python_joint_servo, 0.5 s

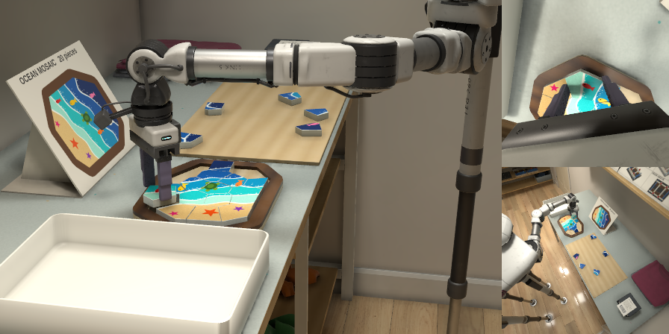R joints -47 97 93 64 83 90 -35, 862 169 56, 0 0 -100, 31 -95 0, 62. Torso joints 550. Base. Camera 939 1526 626, -16 -91 -37, -98 18 -2
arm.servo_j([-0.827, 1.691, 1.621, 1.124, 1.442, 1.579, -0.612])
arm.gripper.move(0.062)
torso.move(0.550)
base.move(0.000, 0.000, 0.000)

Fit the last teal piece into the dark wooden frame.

arm.servo_j([-0.847, 1.684, 1.626, 1.162, 1.447, 1.567, -0.630])
arm.gripper.move(0.056)
